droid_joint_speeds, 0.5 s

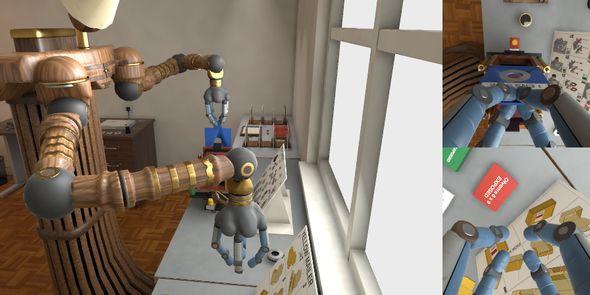R joints 69 81 -90 100 81 -92 32, 657 -460 240, 0 0 -100, 100 -1 0, 36, tips 0 -28 179, 28 0 179, 0 28 179, -28 0 179. L joints 79 97 -78 135 101 -94 -76, 474 348 396, 2 2 -100, 68 73 3, 2, tips 0 10 179, 11 0 178, -1 -12 178, -13 -1 178. Torso joints 388. Base. Camera 724 -1199 835, -14 93 -34, 99 14 -2

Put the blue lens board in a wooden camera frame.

[0.00, 0.00, 0.00, 0.00, 0.00, 0.00, 0.00, 0.81, 0.000, 0.000, 0.000, 0.000, 0.000, 0.000, 0.000, 0.000, 0.000, 0.000, 0.000, 0.000, 0.00, -0.02, -0.04, 0.01, -0.04, 0.01, 0.00, 1.00, 0.000, 0.000, 0.000, 0.000, 0.000, 0.000, 0.000, 0.000, 0.000, 0.000, 0.000, 0.000, 0.000, 0.000, 0.000, 0.000]
